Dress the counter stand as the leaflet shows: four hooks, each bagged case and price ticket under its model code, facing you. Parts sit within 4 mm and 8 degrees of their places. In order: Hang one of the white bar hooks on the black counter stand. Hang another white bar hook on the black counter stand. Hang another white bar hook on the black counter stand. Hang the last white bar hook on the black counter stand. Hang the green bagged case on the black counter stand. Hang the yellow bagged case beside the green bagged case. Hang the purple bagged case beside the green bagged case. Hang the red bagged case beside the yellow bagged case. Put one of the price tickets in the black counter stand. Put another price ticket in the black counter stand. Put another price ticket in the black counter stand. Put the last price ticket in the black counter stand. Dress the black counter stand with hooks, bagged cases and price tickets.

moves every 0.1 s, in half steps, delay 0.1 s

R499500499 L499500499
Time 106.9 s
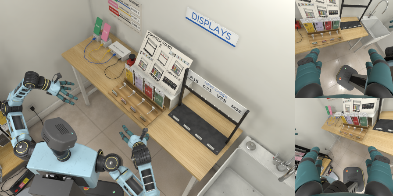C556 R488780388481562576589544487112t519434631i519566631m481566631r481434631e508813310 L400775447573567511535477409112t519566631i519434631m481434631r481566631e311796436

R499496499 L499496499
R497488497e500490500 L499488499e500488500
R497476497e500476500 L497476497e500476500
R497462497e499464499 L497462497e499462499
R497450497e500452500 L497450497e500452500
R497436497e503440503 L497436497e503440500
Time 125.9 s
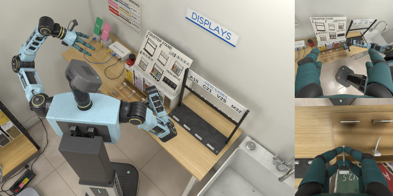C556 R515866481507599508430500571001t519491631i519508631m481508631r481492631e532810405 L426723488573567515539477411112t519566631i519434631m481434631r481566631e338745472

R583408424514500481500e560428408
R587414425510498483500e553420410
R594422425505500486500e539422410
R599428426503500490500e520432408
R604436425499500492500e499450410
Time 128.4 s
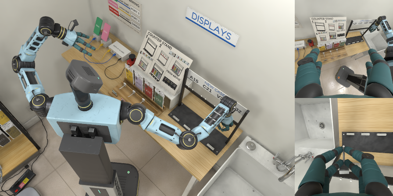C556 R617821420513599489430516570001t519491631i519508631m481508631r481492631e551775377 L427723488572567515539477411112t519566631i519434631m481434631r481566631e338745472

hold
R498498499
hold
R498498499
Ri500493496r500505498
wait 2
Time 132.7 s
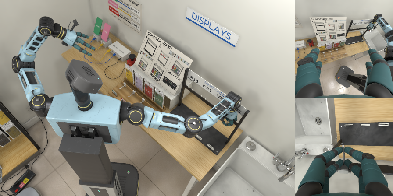C556 R626826431510599492431513571001t519491631i519508631m481508631r481492631e558766391 L427723488572567515539477411112t519566631i519434631m481434631r481566631e338745472

R497502498505500506500
R497502498506500505500
R498500496506500505500
hold
hold
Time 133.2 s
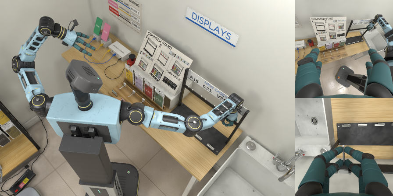C556 R626826431506600497430506572001t519491631i519508631m481508631r481492631e558766392 L427723488572567515539477411112t519566631i519434631m481434631r481566631e338745472

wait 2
R497498498t500502499i500497499m500498499r500503499
Rt500499500i500499500m500499500r500499500
Rt500498500i500502500m500502500r500498500
Rt500496500i500504500m500504500r500496500
Rt500496500i500504500m500504500r500496500
Rt500497500i500504500m500504500
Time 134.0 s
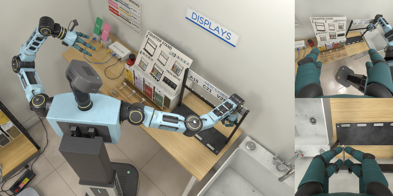C556 R626826431505600498430505572006t519488631i519511631m481511631r481489631e558766392 L427723488572567515539477411112t519566631i519434631m481434631r481566631e338745472

R497498498
Ri500502500
R495488496m500501500r500499500
R490470493
R474460478503498500500
R455460457511498495500
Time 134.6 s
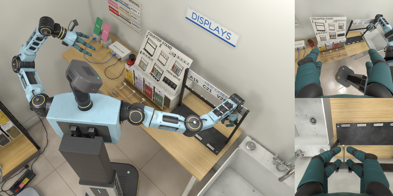C556 R626824431505600498430505572012t519486631i519514631m481514631r481486631e557767390 L427723488572567515539477411112t519566631i519434631m481434631r481566631e338745472

R427470437519498491500
R405482426524500488500
R387496445522500487500e409580381
R376510486517500490500
R372522530512498494500
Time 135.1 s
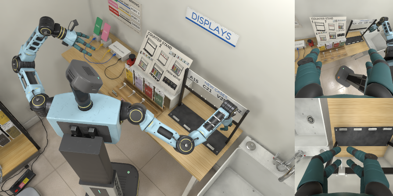C556 R612820421512599509430502571012t519486631i519514631m481514631r481486631e546781371 L427723487572567515539477411112t519566631i519434631m481434631r481566631e338745472

R373530558508498496500
R375532572507500498500
R377532576507500498500
R377532576507500498500
R377530574507498498500
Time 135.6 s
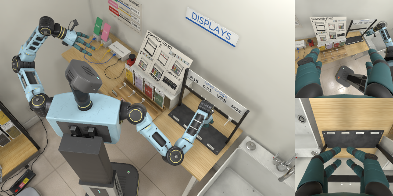C556 R588825431517597515430502571012t519486631i519514631m481514631r481486631e535790363 L427723488572567515539477411112t519566631i519434631m481434631r481566631e338744472

R375532572507498498500
R376530575507498498500
R377532576507500498500
R377532576507500498500
R379532575507498498500
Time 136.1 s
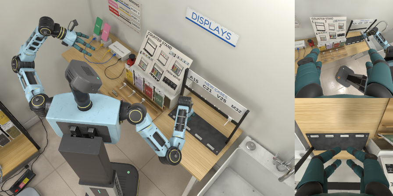C556 R564832447521596518430502571012t519486631i519514631m481514631r481486631e533794365 L426723488572567515539477411112t519566631i519434631m481434631r481566631e338744472

R379532575507498498500
R379534575
R380536576
R382540577502500504500
R385542579499498504500
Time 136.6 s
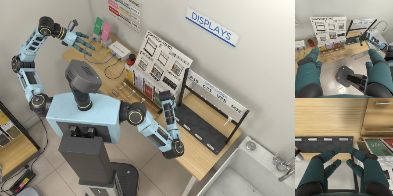C556 R541839463523595521430502571012t519486631i519514631m481514631r481486631e538797376 L426723488572567515539477411112t519566631i519434631m481434631r481566631e338744472

R388546579497498508500
R389548580496498509500
R392552580495498511500
R394554581492498511500
R397558583489498515500
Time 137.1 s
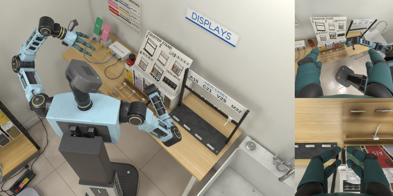C556 R519849479520596518430501571012t519486631i519514631m481514631r481486631e535807398 L427723488572567515539477411112t519566631i519434631m481434631r481566631e338744472

R399560584485500517500
R403566585483500520500
R407570586482498521500
R423578575483498520500
R443586555488498516500
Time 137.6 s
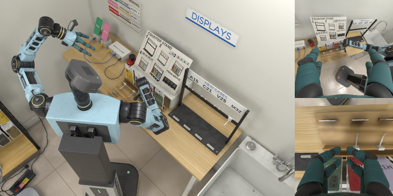C556 R498863498507600506430501571012t519486631i519514631m481514631r481486631e517814424 L426723488572567515539477411112t519566631i519434631m481434631r481566631e338744472

R465580531493500510500
R482560511
R493536502500500503500
hold
hold
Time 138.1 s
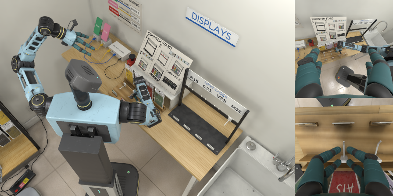C556 R492876504502600501430501571012t519486631i519514631m481514631r481486631e512814430 L426723488572567515539477411112t519566631i519434631m481434631r481566631e338744472

hold
hold
hold
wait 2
R502500497
hold
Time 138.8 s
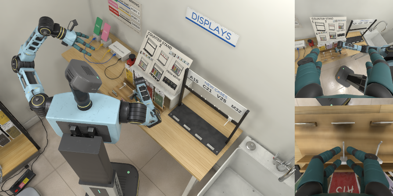C556 R492877504501600501430500571012t519486631i519514631m481514631r481486631e511814430 L426723488572567515539477411112t519566631i519434631m481434631r481566631e338744472

hold
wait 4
R500514497
R500530497
R500542497
R500544497
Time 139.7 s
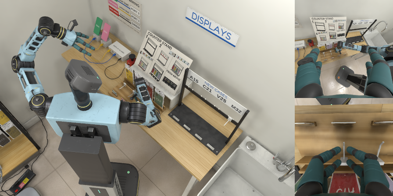C556 R492880504501600501430500571012t519486631i519514631m481514631r481486631e511815430 L426723488572567515539477411112t519566631i519434631m481434631r481566631e338744472

R501532498
hold
hold
Rt500505500i500495500m500495500r500505500
hold
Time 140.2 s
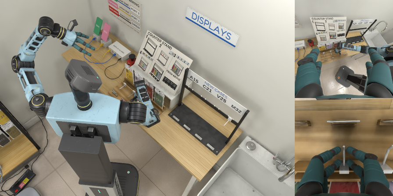C556 R492885504501600501430500571012t519486631i519514631m481514631r481486631e510815430 L426723488572567515539477411112t519566631i519434631m481434631r481566631e338744472

Rt500505500r500505500
Rt500505500i500495500m500495500r500505500
Rt500505500i500495500m500495500r500505500
Rt500501500i500499500m500499500r500503500
Rt500503498i500494497m500495497r500505497
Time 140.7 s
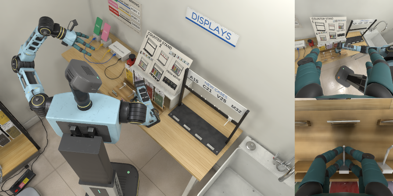C556 R492885504501600501430500571001t519492632i519509632m481509632r481492632e510815430 L426723488572567515539477411112t519566631i519434631m481434631r481566631e338744472

Rt500504497i500493496m500493496r500506496
R500496497
R500478497m500494497
R501458496m500495498r500506498
R505438494501500498500
R511424485504500498500
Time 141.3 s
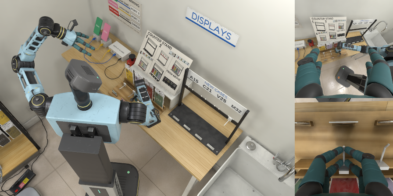C556 R492881504501600501430500571001t519492631i519509631m481508630r481492631e510815430 L426723488573567515539477411112t519566631i519434631m481434631r481566631e338744472

R529416467509500491500
R550412445513500485500e553502435
R569414429516500482500
R581416420516500482500
R589420419513500482500
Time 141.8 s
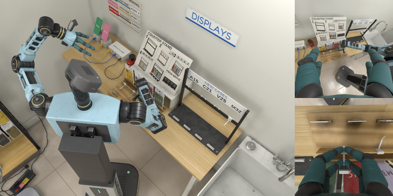C556 R500864496509599510430499571001t519492631i519509631m481508631r481492631e519815420 L426723488573567515539477411112t519566631i519434631m481434631r481566631e338744472

R592424421509500484500
R597428422506500485500
R598432423504500488500
R603434424501500491500
R605438423499500492500e553440417
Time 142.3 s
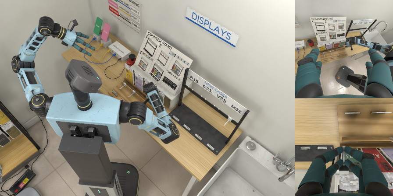C556 R519849480518597516430501571001t519492631i519509631m481508631r481492631e534808402 L426723488573567515539477411112t519566631i519434631m481434631r481566631e338745472

R609440426496500495500e541442421
R610444427494500495500e527450423
R614448429491500496500e514458431
R615452431488502499500
R620454431486502499500
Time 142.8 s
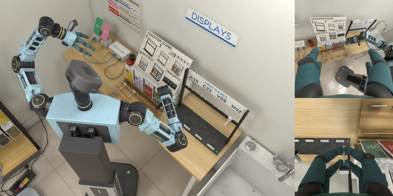C556 R544837464520597513430505571001t519492631i519509631m481508631r481492631e542795382 L427723488573567515539477411112t519566631i519434631m481434631r481566631e338745472

R622458431484502501500
R622458431483502503500
R622460431483502503500
R623460434482502504500
R623462434482502504500
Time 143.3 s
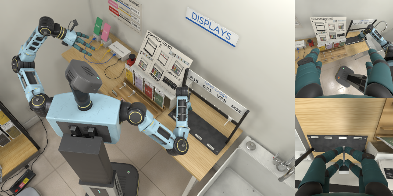C556 R566830452518598504430510571001t519492631i519509631m481508631r481492631e542792376 L427723488573567515539477411112t519566631i519434631m481434631r481566631e338745472

R623462434482502504500e532450501
R622462435482502504500e535444503
R614464449483502503500e537444514
R604470467487502501500e534454528
R578478488
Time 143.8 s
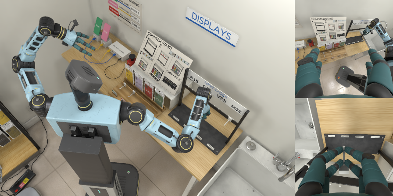C556 R590823440513599492430515570001t519492631i519509631m481508631r481492631e547784376 L427723488572567515539477411112t519566631i519434631m481434631r481566631e338745472

R555486503496502499500
R531492508
R515496506
R506498502
hold
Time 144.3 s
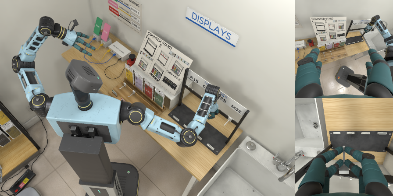C556 R600821440513599489431517570001t519492631i519509631m481508631r481492631e552778382 L427723488572567515539477411112t519566631i519434631m481434631r481566631e338745472

hold
R498498499
hold
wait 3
R494496498
hold
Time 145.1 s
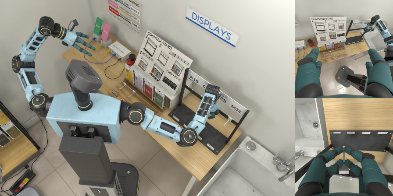C556 R600821440513599489431517570001t519492631i519509631m481508631r481492631e552778382 L427723488572567515539477411112t519566631i519434631m481434631r481566631e338745472

hold
hold
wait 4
R508496506
R518496516498498499500
R527496527
